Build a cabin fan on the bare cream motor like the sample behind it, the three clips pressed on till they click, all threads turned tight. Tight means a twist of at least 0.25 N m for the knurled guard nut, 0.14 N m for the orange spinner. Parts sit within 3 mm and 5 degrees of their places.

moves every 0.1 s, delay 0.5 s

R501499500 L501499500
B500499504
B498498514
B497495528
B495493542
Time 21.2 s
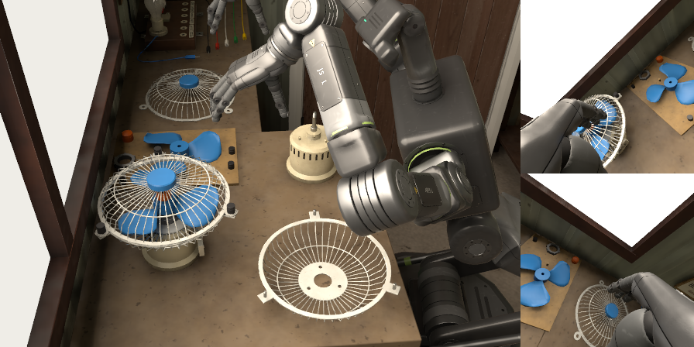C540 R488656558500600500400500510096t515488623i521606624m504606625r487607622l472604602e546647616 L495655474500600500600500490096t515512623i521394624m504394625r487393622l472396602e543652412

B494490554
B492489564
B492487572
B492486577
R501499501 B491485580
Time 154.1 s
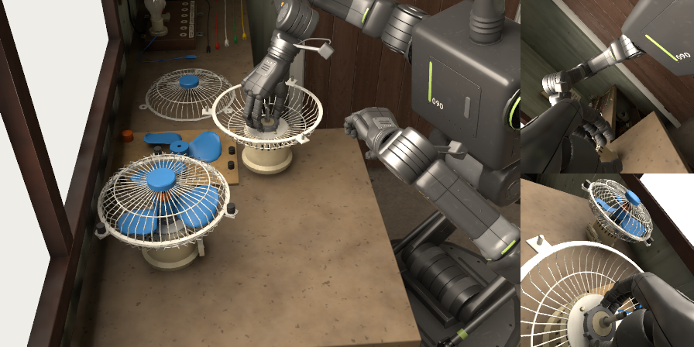C540 R502692520500600500427500432040t516518624i523574626m507573626r490543556l478542551e518649616 L552680482484586548508550414025t515473625i521433625m505434626r488432621l473431609e616688403

R526493495500495500500
R528494495500494500500
R529494495500494500500
R528494494500494500500t502539486m499481492
R526494495500494500500
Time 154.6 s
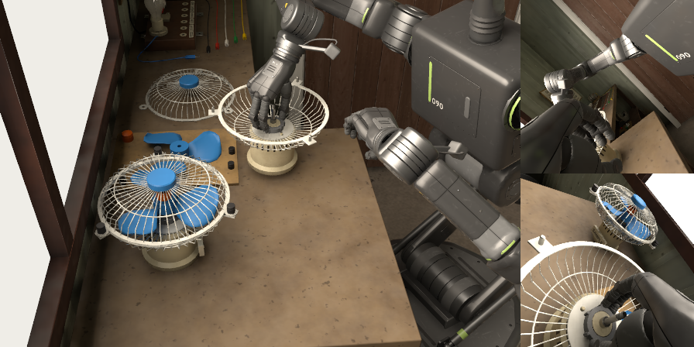C540 R507692519500600500430500429040t516518625i522573626m506573626r490543556l478542551e518648616 L552680482484586548508550414025t515473625i521433625m505434626r488432621l473431609e616688403

R523495495500495500500e498492493
R519495497500496500500e499493494
R513496498e499495494
R509497499500498500500e499498498
Re500499497
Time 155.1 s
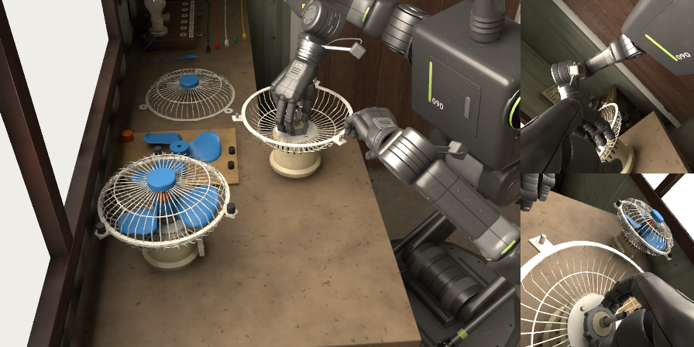C540 R520692516500600500437500423040t516518625i522573626m507573626r490543556l478542551e516646613 L552680482484586548508550414025t515473625i521433625m505434626r488432621l473431609e616688403

R502495500
hold
hold
hold
R501495500
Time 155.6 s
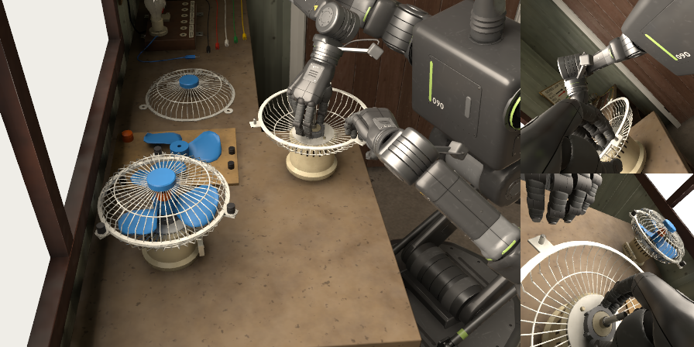C540 R528693515500600500442500419040t516518624i522573626m507573626r490543556l478542551e515644610 L552680482484586548508550414025t515473625i521433625m505434626r488432621l473431609e616688403

R501497500
R501499500
R501500500
R501500500
R502499500
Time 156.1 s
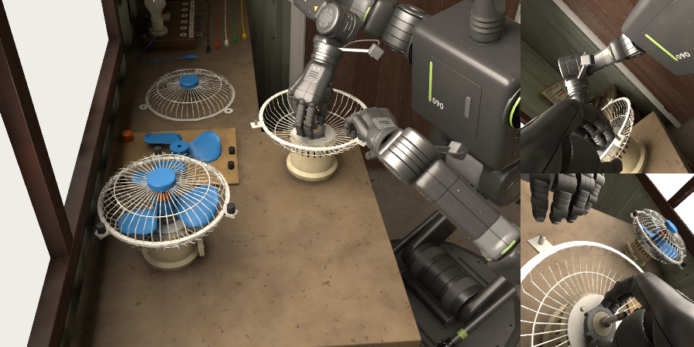C540 R528693515500600500442500418040t516518624i522573626m507573626r490543556l478542551e515645610 L552680482484586548508550414025t515473625i521433625m505434626r488432621l473431609e616688403

R502501500
R502503500
R502494500
hold
hold
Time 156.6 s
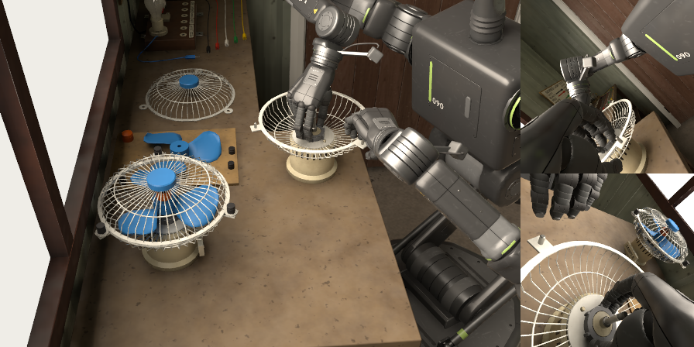C540 R528695515500600500442500418040t515518624i522573626m507573626r490543556l478542551e515646610 L552680482484586548508550414025t515473625i521433625m505434626r488432621l473431609e616688403

Rt505540486m499480492
hold
hold
hold
R501494500
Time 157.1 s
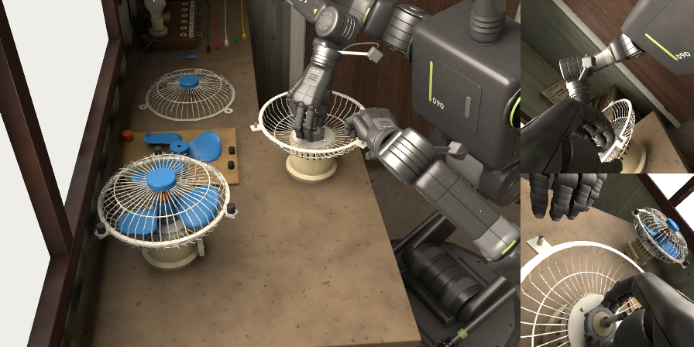C540 R528695514500600500442500418040t515518624i522573626m507573626r490543556l478542551e515646609 L552681482484586548508550414025t515473625i521433625m505434626r488432621l473431609e616689403

hold
hold
hold
hold
hold
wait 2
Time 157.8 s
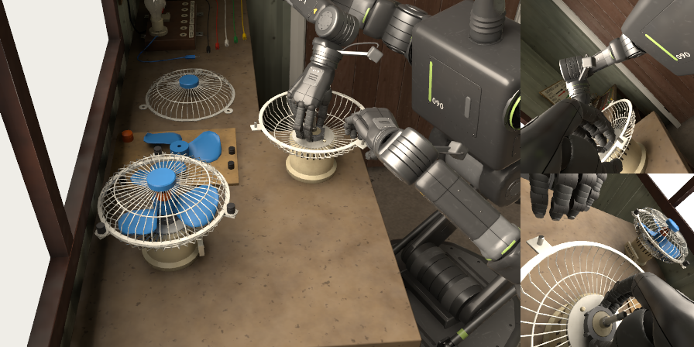C540 R528695515500600500442500418040t516518624i522573626m507573625r490543556l478542551e515646610 L552680482484586548508550414025t515473625i521433625m505434626r488432621l473431609e616688403

hold
R502499500t502523495i500488498m499489497
Rt500502500i500499500m500499500
Rt500499500i500501500m500501500
Rt501499500i500501500m500501500
Rt501499499i500501499m500501499
Rt501498499i500502499m500502499
Rt500493499i500506499m500507499r500499502l500499501
Rt499493500i501510499m500511499r500498506l501498505
Rt499496501m499507500r500499504l500498504
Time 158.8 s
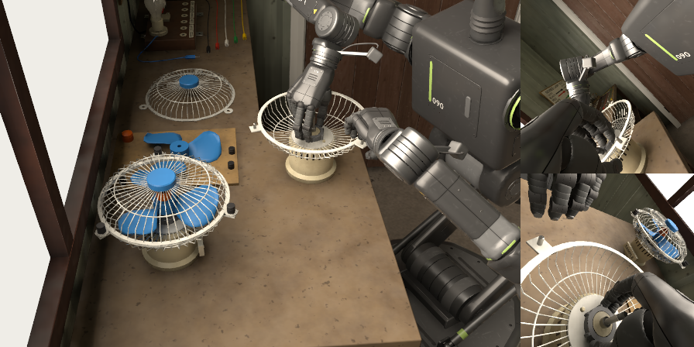C540 R527695514500600500442500419044t515516625i522575626m507575626r490543556l478542551e515646610 L552680482484586548508550414025t515473625i521433625m505434626r488432621l473431609e616688403

Ri501502500m499502500r500498504l501498504
R501498501r500499505l500499504
R501496501t500501500i501497501l501499504
R501493501m500499500r500501503l500500503
R501489501r500500502
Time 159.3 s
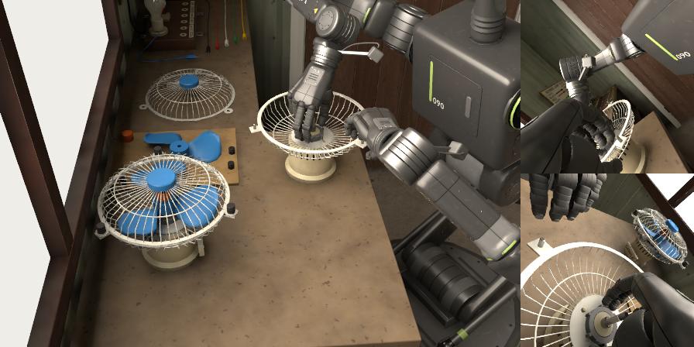C540 R528694514500600500442500418056t516511624i522582625m507582625r490542558l478541552e515646609 L552680482484586548508550414025t515473625i521433625m505434626r488432621l473431609e616688403

R501489500
R501493500
hold
hold
hold
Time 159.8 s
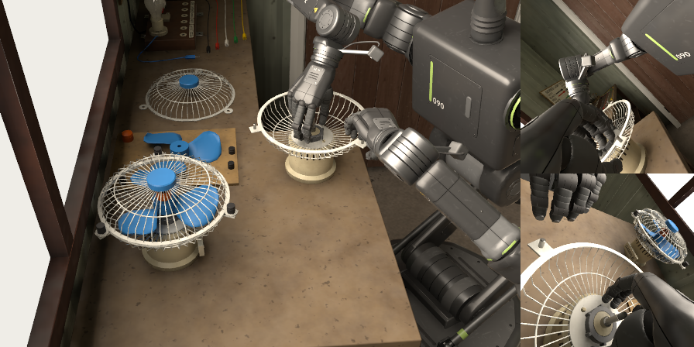C540 R528693515500600500442500418059t515510625i524584626m506584625r490540565l479539559e515646610 L552680482484586548508550414025t515473625i521433625m505434626r488432621l473431609e616688403

hold
R501499501
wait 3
R501489501
R501479501
R499472501500501500500
R495472501500503500500
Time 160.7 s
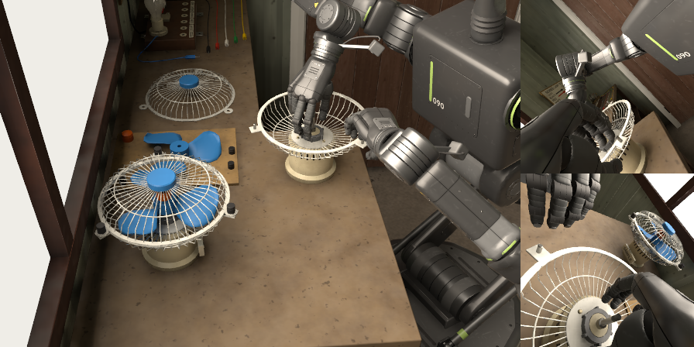C540 R528691515500600500442500418058t515510625i524583626m506584625r490540566l478539559e515645610 L552680482484586548508550414025t515473625i521433625m505434626r488432621l473431609e616688403

R483477502500507500500
R469483504500511500500e504495505
R456491507500514500500
R449497508500515501500
R446503508500516501500
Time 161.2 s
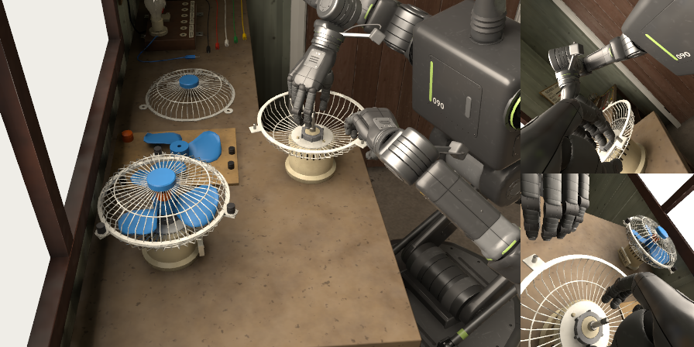C540 R527683515500600500441500419058t515510625i524583626m506584625r490540566l478539559e516642610 L552680482484586548508550414025t515473625i521433625m505434626r488432621l473431609e616688403

R446505507500516501500
R447508508500516500500
R448510508500516500500e496506496
R448513508500516501500e496504495
R449514507500516502500
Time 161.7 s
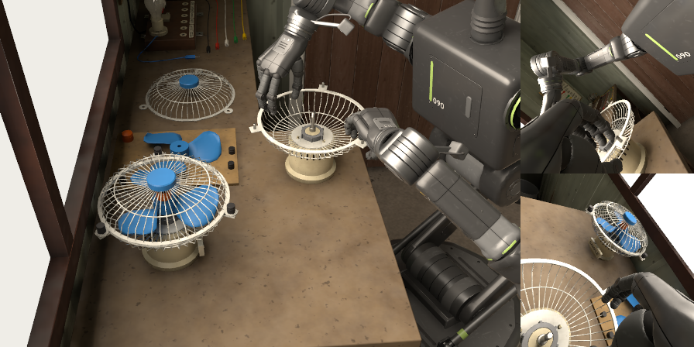C540 R508678518500600500426500433058t515510625i524583626m506584625r490540566l478539559e518641612 L552680482484586548508550414025t515473625i521433625m505434626r488432621l473431609e616688403

R450517507500516501500
R450520506500516501500
R453524506500516501500
R456528506500516501500
R464532505500515501500e492509484
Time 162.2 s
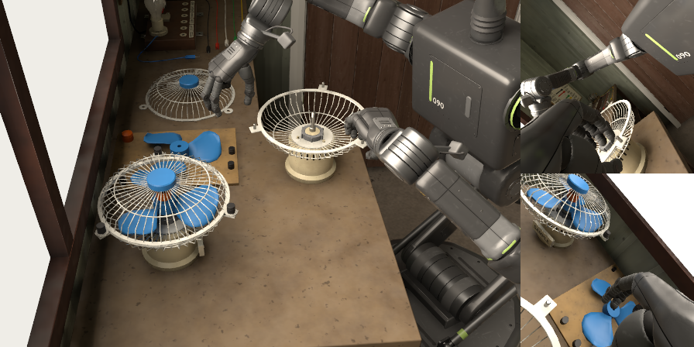C540 R481683522500600500410501456058t515510625i524583626m506584625r490540566l478539559e516645611 L552680482483586548508550414025t515473625i521433625m505434626r488432621l473431609e616688403

R474533503500513501500e493509485
R487527501500509501500e495509490
R495518500499505501500e497507495
R501509500
hold
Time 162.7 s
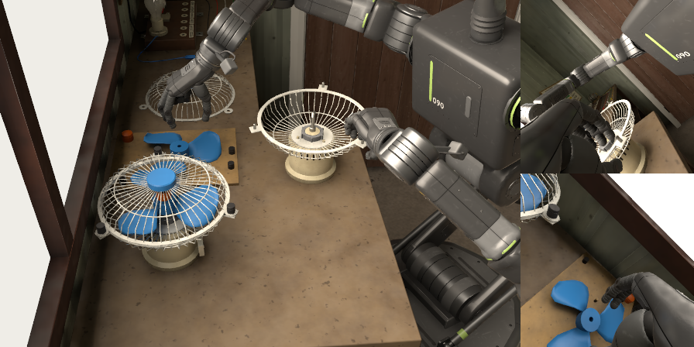C540 R457695525501600500402501482058t515510625i524583626m506584625r490540566l478539559e512649604 L552680482484586548508550414025t515473625i521433625m505434626r488432621l473431609e616688403

hold
hold
R501499500
R501503500
R501510500
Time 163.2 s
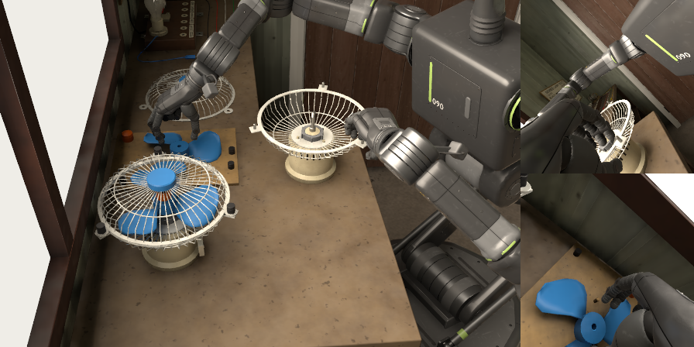C540 R452706526500600500400500493058t515510625i524583626m506584625r490540566l478539559e510653600 L552680482484586548508550414025t515473625i521433625m505434626r488432621l473431609e616689403

R501515500
R501516501
R501511500
R502505500
hold
hold
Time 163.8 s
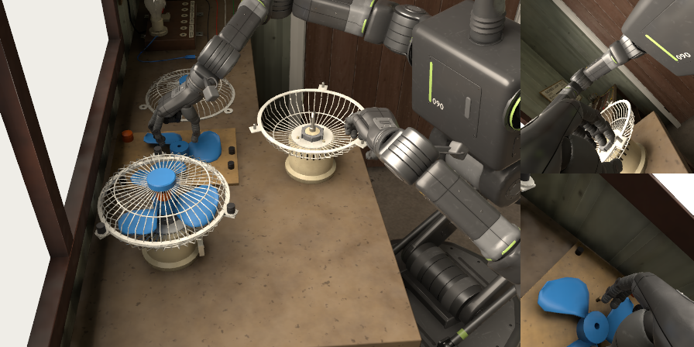C540 R452709525500600500400500493058t515510625i524583626m506584625r490540566l478539559e509654600 L552680482484586548508550414025t515473625i521433625m505434626r488432621l473431609e616689403

hold
Rt500505500i500495500m500495500
hold
Rm500495500
Rt500504500i500495500m500495500
Rt500504500i500494500m500495500
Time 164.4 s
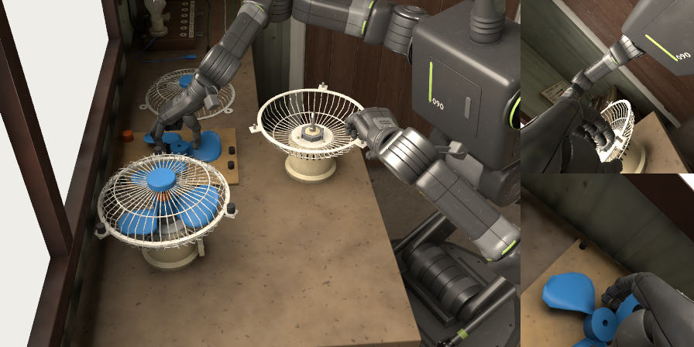C540 R452713525500600500400500493058t515510625i524583626m506584625r490540566l478539559e509656600 L552680482484586548508550414025t515473625i521433625m505434626r488432621l473431609e616689403

Rt500504500i500494500m500495500
Rt500504500i500494500m500495500
Rt500504500i500494500m500495500
Rt500505500i500494500m500499500
Rt500501500i500498500m500499500
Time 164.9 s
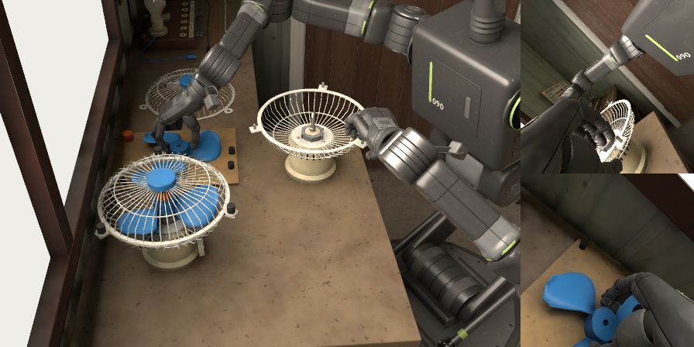C540 R452713525500600500400500493046t515516625i524577626m506577625r490540566l478539559e509656600 L552680482484586548508550414025t515473625i521433625m505434626r488432621l473431609e616689403

Rt500508499i499496499m500496499r500500499
Rt501514497i499494498m500493498r500500497l501500497
hold
Rt501514497i499493498m500493498r500500497
R501495500m500492498r500500497l501501497
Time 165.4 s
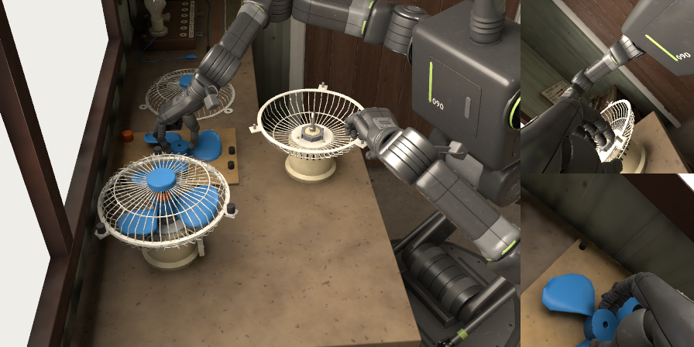C540 R452713525500600500400500493037t515519625i524569626m506572626r490540566l478539559e509656600 L552680482484586548508550414025t515473625i521433625m505434626r488432621l473431609e616689403

R501489500i499492499
R502479500500498500500t501514498r500500497
R504468500500493500500t501515497i499492498r500500497l500500498
R510459499500487500500t501516497l500500498e506486510
R517451498500483500500t502518496i499492497m500491497r499501498l500500498e508483513
